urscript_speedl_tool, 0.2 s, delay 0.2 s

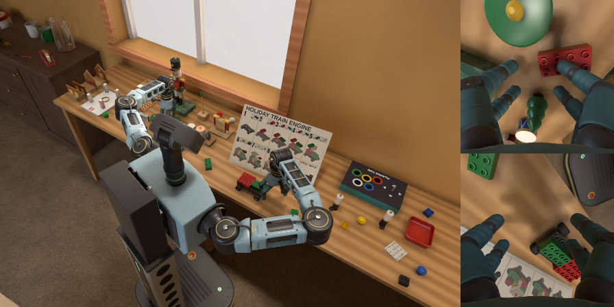R 211 1072 795, -1 100 1, -97 0 -25, 78, tips 18 -47 131, 19 47 131, -19 47 131, -19 -46 131. L -314 1126 1323, -4 99 -11, 19 11 98, 45, tips 19 31 131, 19 -30 131, -19 -30 131, -19 30 131. Base. Camera 1163, 2 73 69, 100 -3 0

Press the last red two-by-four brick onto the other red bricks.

speedl(in_tool([0.109, -0.134, 0.015, -0.01, -0.01, 0.70]), a=5) # right
rq_move(78) # right
set_thumb([0.000, 0.000, 0.000]) # right
set_index([0.000, 0.000, 0.000]) # right
set_middle([0.000, 0.000, 0.000]) # right
set_ring([0.000, 0.000, 0.000]) # right
speedl(in_tool([0.003, -0.010, -0.014, 0.06, -0.03, -0.01]), a=5) # left
rq_move(157) # left
set_thumb([0.000, -0.006, 0.000]) # left
set_index([0.000, 0.000, 0.000]) # left
set_middle([0.000, 0.000, 0.000]) # left
set_ring([0.000, 0.000, 0.000]) # left
set_base([0.000, 0.000, 0.00])
